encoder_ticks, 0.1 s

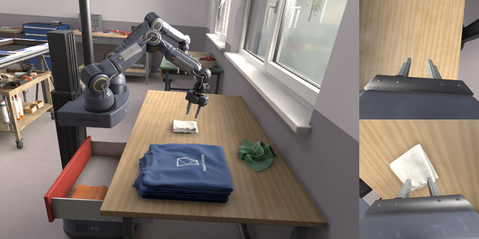R joints -40 73 -62 72 43 74 -77, 543 -105 898, -17 5 -98, 87 -46 -17, 43. L joints -7 43 -60 74 39 87 -142, 489 377 1011, -1 -42 -91, -100 2 0, 43. Torso joints 540. Base. Camera 425 -1348 1421, 4 91 -41, 100 -1 7
1598,2874,1343,2866,2536,2890,1166,43,1968,2538,1363,2890,2497,3034,438,43,540,0,0,2048

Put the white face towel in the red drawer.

1620,2884,1373,2824,2510,2907,1099,46,1968,2538,1363,2890,2497,3034,438,43,540,0,0,2048
